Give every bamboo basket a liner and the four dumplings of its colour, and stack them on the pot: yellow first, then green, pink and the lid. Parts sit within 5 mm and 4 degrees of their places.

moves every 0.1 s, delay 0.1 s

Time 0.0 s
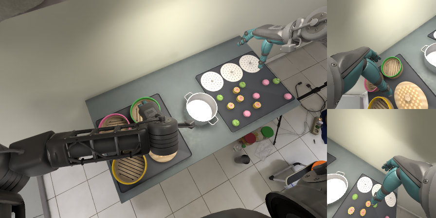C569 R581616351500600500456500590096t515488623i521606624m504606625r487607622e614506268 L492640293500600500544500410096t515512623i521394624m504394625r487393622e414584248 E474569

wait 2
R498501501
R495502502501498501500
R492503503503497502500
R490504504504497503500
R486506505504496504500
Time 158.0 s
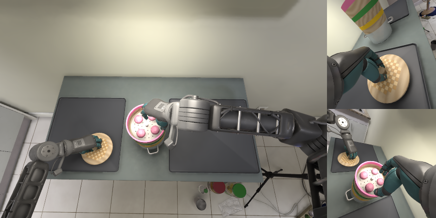C569 R493635290495600494423500564055t515512625i523582626m507582625r490540566e601597266 L414693273501600500413500451018t515470625i521438626m504438625r488446622e388626177 E500569

R551503521 L500495500t500494498i500503499m500500499
R552503521502500499500e536481471 L500488500t501489497i500506498m500502499
R552503521502500498500 L500477500t501489497i499507498m500503499
R552503521502500498500 L500466501i499507498m500504499
R552504521502500498500 L500456501t501490497i499508498
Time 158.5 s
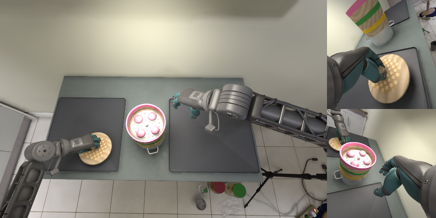C569 R520637301498600497423500564055t515512625i523582626m507582625r490540566e621589251 L414686273500600500413500451015t515468624i521438625m504438625r488443622e387625177 E500569

R551506520 L500449500t501489497
R545512518501500499500 L501446500e491492500
R536518515501500499500 L502447500r500501500
R522520509 L502447501
R509516504 L501447501
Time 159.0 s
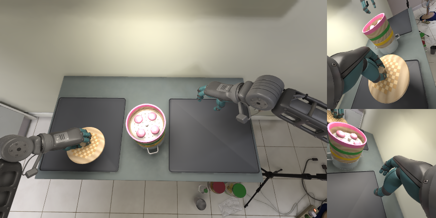C569 R544642310500600499423500564055t515512625i523582626m507582625r490540566e631583239 L415660273500600500413500451015t515468624i521438625m504438625r488443622e382620176 E500569

R502509501 L501451501
L502458500
R500501500 L502470500
L501481500
L500491500
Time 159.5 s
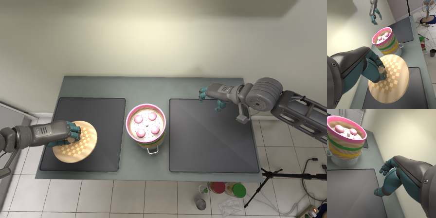C569 R545646311500600499423500564055t515512625i523582626m507582625r490540566e631584238 L415638273500600500413500451015t515468624i521438625m504438625r488444622e376617181 E500569

hold
hold
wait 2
L505498502
L512495504
L524490507t500490497m501504498
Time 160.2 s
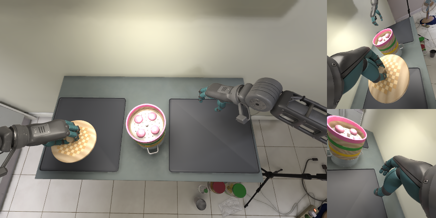C569 R545646311500600499423500564055t515512625i523582626m507582625r490540566e631584238 L416637273500600500413500451015t515468624i521438625m504438625r488444622e375616182 E500569

L534487509501500500500
L543485512
L549486514501500500500e489495543
L551489515e493497549
L552492514502500500500e501503552
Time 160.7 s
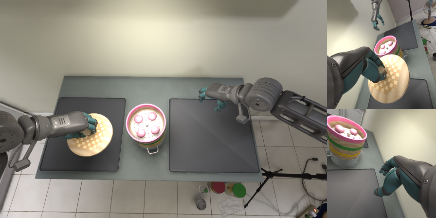C569 R545646311500600500423500564055t515512625i523582626m507582625r490540566e631584238 L435630278500600501413500451015t515468624i521438625m504438625r488444622e370614197 E500569

L552495514e513512553
R500499500 L553497515e525520552
L554498515501500500500e534523550
L553500514e539522546
L548503513501500500500
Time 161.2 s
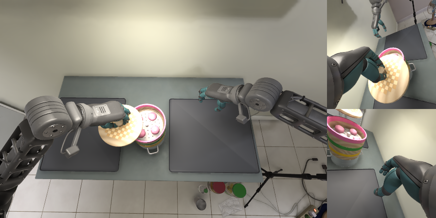C569 R545646311500600500423500564055t515512625i523582626m507582625r490540566e631584238 L462628286499600503413500451015t515468624i521438625m504438625r488444622e379621225 E500569

L540507511
L525511507
L511512503
L502508500
hold
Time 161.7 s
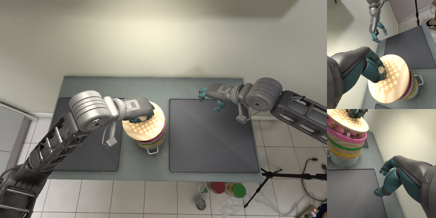C569 R545646311500600499423500564055t515512625i523582626m507582625r490540566e631584238 L480632291499600503413500451015t515468624i521438625m504438625r488444622e392627237 E500569

L500500500
hold
hold
L500503500
L501506501500500501500
L501509501500500502500
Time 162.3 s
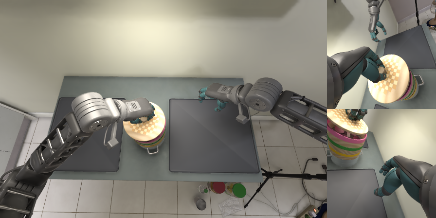C569 R545646311500600500423500564055t515512625i523582626m507582625r490540566e631584238 L480634291499600503413501451015t515468624i521438625m504438625r488444622e392627236 E500569

L501510500500500503500
L500509500
L500508500
L500506500501500499500
L501504500501500497500
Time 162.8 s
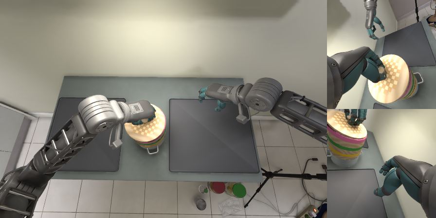C569 R545646311500600499423500564055t515512625i523582626m507582625r490540566e631584238 L480639291496600504413498451015t515468624i521438625m504438625r488444622e392628235 E500569

L500504500502500496500
L499504500502500497500
L499502500501500498500
L500501500
hold
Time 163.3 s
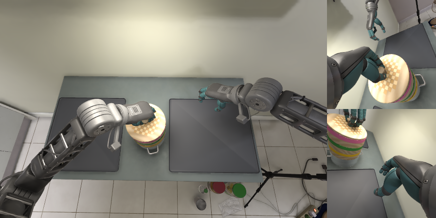C569 R545646311500600500423500564055t515512625i523582626m507582625r490540566e631584238 L480640291501600506413504451015t515468624i521438625m504438625r488444622e390628231 E500569

hold
Lt501492498i500506498m500503499
L500499500t500497500i500502500m500501500
Lt500501500i500499500m500499500r500499500
Lt500503500i500497500m500497500r500496500
Lt500505500i500495500m500495500r500494500
Lt500517500i500482500m500484500r500482500
Lt500520500i500480500m500483500r500477500
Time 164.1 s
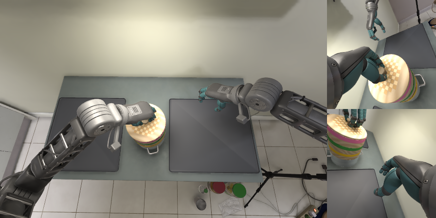C569 R545646311500600500423500564055t515512625i523582626m507582625r490540566e631584238 L480640291501600506413504451024t515473624i521434626m504434625r488439622e390628231 E500569

L500499500t500516500m500484500
L500494500r500488499
L500488500
L497479502
L491472504r500499500
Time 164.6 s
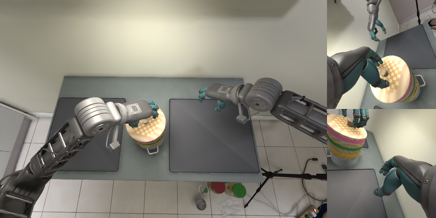C569 R545646311500600500423500564055t515512625i523582626m507582625r490540566e631584238 L480637291501600506413504451060t515491624i521416626m504416625r488416621e390628232 E500569

L478473510499500500500
L464478516e484487502
L455485519498500500500e480486495
L453490519
L453492520498500500500
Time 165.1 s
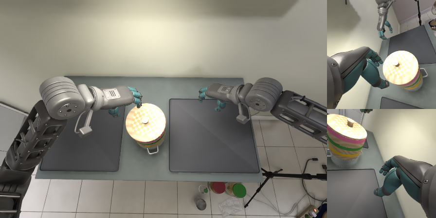C569 R545646311500600500423500564055t515512625i523582626m507582625r490540566e631584238 L464625298501600504413503451061t515491624i521416626m504416625r488415621e384622235 E500569

L453492521498500501500
L452492521498500501500
L453494520
L459503517499500500500
L468511514
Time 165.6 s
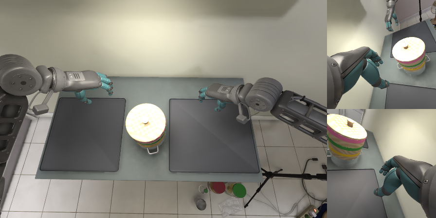C569 R545646311500600500423500564055t515512625i523582626m507582625r490540566e631584238 L439622309501600501413501451061t515491624i521416626m504416625r488415621e375614231 E500569

L481515509499500501500
L492513504
L499508501
hold
hold
